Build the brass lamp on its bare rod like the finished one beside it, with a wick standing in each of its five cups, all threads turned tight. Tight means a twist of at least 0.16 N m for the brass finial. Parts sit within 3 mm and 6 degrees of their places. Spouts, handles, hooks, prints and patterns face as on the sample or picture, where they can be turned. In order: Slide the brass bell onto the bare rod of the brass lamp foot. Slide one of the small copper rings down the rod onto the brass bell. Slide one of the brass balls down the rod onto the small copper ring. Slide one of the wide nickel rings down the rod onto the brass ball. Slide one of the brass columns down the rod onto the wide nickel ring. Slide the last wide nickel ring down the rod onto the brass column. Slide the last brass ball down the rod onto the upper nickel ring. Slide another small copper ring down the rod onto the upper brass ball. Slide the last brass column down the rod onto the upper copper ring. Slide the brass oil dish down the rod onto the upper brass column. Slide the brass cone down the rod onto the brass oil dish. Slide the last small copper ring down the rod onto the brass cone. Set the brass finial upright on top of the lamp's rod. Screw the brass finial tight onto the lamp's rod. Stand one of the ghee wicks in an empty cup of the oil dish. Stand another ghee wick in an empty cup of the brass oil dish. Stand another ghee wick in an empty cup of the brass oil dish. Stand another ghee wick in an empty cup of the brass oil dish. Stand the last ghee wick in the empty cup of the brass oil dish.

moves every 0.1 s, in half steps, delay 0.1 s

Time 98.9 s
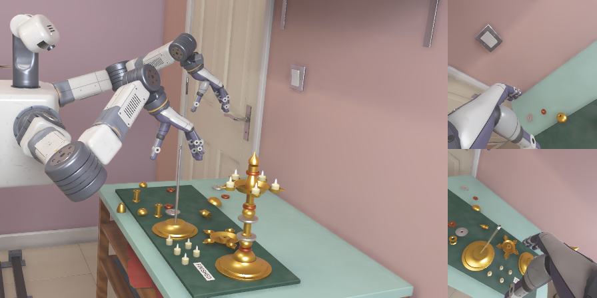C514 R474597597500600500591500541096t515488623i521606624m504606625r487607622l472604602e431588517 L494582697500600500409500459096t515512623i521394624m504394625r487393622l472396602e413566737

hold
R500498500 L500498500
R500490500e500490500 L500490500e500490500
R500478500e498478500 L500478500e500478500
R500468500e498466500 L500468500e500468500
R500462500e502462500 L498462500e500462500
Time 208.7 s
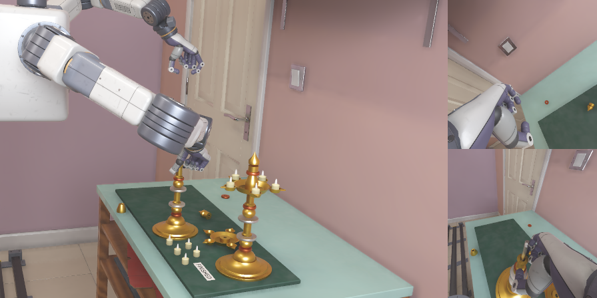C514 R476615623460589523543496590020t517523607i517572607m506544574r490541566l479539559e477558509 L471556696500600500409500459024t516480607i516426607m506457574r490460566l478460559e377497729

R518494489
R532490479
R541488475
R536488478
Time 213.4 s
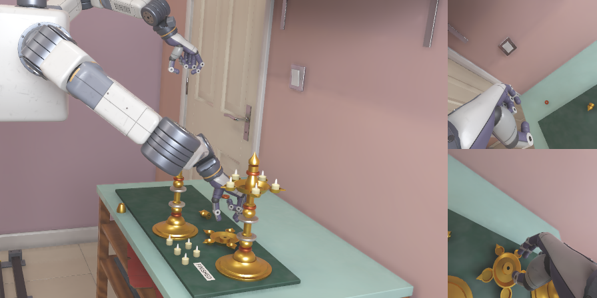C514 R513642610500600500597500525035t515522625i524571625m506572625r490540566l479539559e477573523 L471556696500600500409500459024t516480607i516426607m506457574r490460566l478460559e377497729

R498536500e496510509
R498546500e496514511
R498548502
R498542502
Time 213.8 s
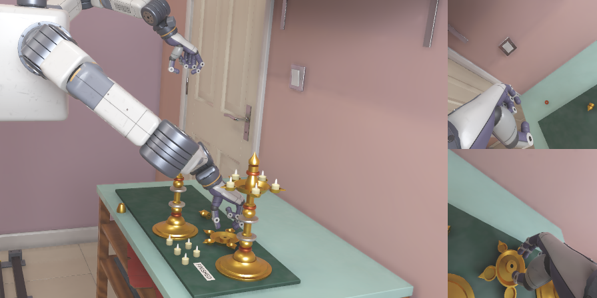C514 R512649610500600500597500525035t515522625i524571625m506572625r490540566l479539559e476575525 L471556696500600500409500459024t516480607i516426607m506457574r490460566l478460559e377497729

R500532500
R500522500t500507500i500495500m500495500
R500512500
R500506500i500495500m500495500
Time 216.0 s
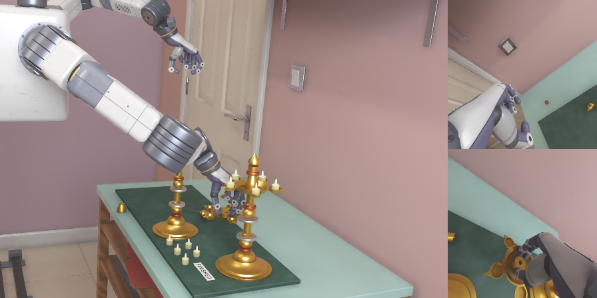C514 R510635611500600500597500525022t515529624i523565625m506566625r490542557l478542551e478570522 L471556696500600500409500459024t516480607i516426607m506457574r490460566l478460559e377497729

R487390506r500502499e517460497
R487390506e518456501
R485390505e517458505
R481392507e518458513
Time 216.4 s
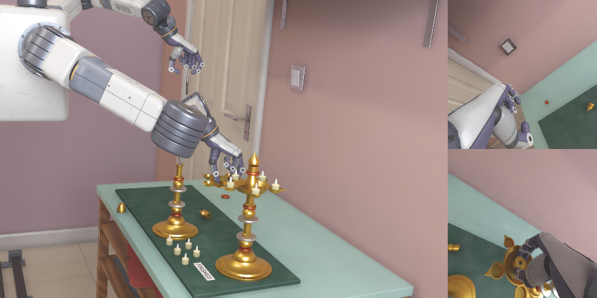C514 R508612612500600500597500525022t515529624i523565625m506566625r490543556l478542551e482562521 L471556696500600500409500459024t516480607i516426607m506457574r490460566l478460559e377497729

R472398509e517464517
R456412517500504500500e519472530
R439430522500508500500e520480546
R422456529500516500500e522488569
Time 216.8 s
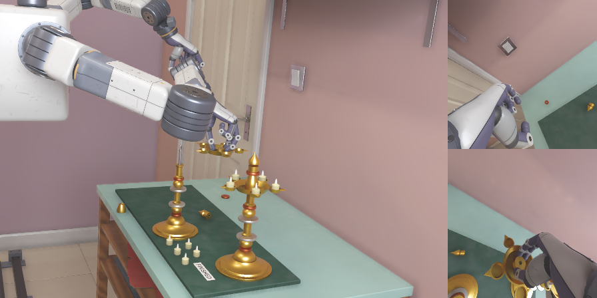C514 R501591614500600501597499524022t515529624i523565625m506566625r490543556l478542551e485554525 L471556696500600500409500459024t516480607i516426607m506457574r490460566l478460559e377497729

R411478533500522500500e523482585
R415498532500520502500e522468581
R430510526498516502500e518466568
R450520518e509474552
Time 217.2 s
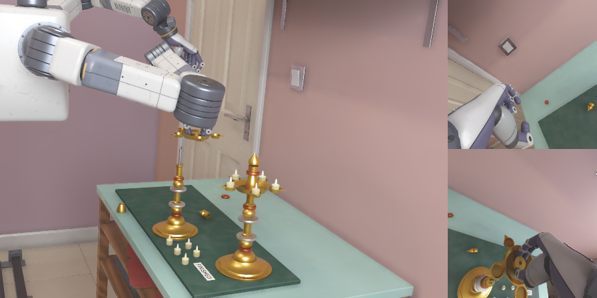C514 R484585620500600501599499511022t515529624i523565625m506566625r490543556l478542551e490550540 L471556696500600500409500459024t516480607i516426607m506457574r490460566l478460559e377497729

R470520511e505478531
R485514503e504478511
R494506501e503482505
Re502490500
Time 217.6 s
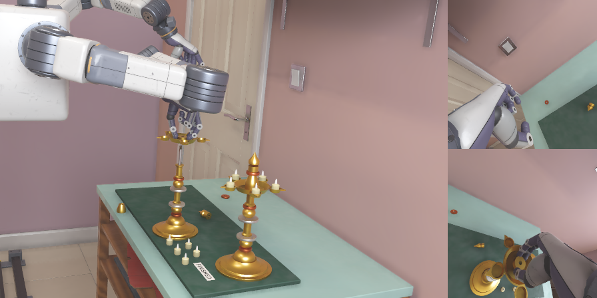C514 R476589622500600500600500507022t515529624i523565625m506566625r490543556l478542551e491545548 L471556696500600500409500459024t516480607i516426607m506457574r490460566l478460559e377497729

hold
hold
hold
R498504502500502498500e501496506
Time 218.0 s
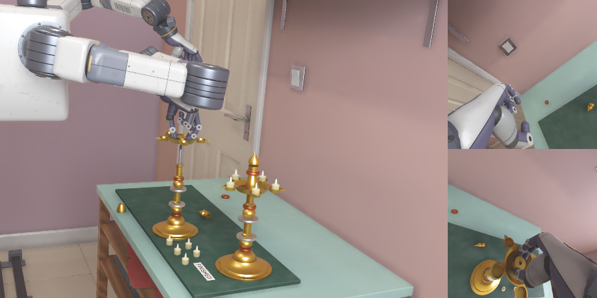C514 R476589622500600500600500508022t515529624i523565625m506566625r490543556l478542551e491543548 L471556696500600500409500459024t516480607i516426607m506457574r490460566l478460559e377497729

R496510501501506496500e502490513
R496514501e503488509
R498516502e501490506
R498518500e502490502
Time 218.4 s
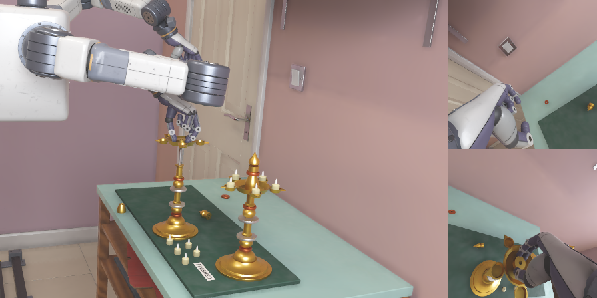C514 R476591623502600500600498505022t515529624i523565625m506566625r490543556l478542551e492542550 L471556696500600500409500459024t516480607i516426607m506457574r490460566l478460559e377497729

R500524500e502490502
R500538500e499500506
R500550500e500512502
R500548500e497520504
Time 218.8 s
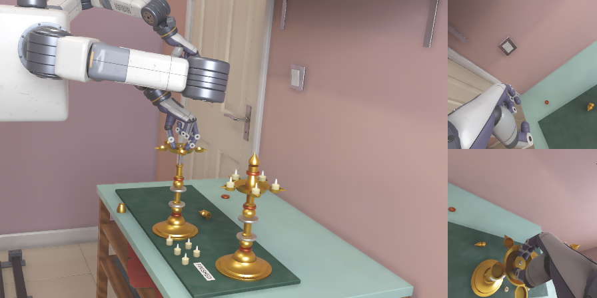C514 R475598623502600500600498505022t515529624i523565625m506566625r490543556l478542551e492541550 L471556696500600500409500459024t516480607i516426607m506457574r490460566l478460559e377497729

R500534500e498518502
R500518500e497510504
R498508500t502514496i499493498m499492497e500504500
R498502500t501505499i500498499m500497499
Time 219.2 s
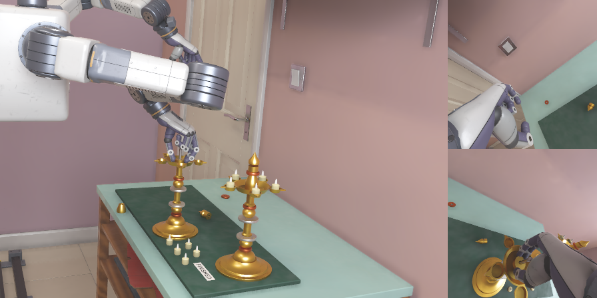C514 R476606623502600500600498505022t515529624i523565625m506566625r490543556l478542551e491545551 L471556696500600500409500459024t516480607i516426607m506457574r490460566l478460559e377497729

Rt500499500i500501500m500501500
Rt500497500i500503500m500503500
Rt500495500i500505500m500505500
Rt500495500i500506500m500505500r500498503l500498504
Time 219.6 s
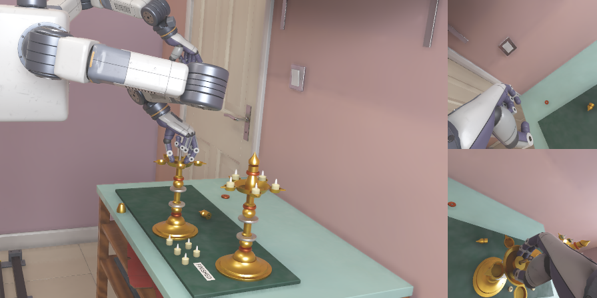C514 R475606623502600500600498505027t515526624i524567625m506568626r490543556l478542551e491545551 L471556696500600500409500459024t516480607i516426607m506457574r490460566l478460559e377497729

Ri500503500m500503500r500496505l500499503
Rt500499500r500499505l501498506
Rr500499503l500500503
Rr500500502l500500503
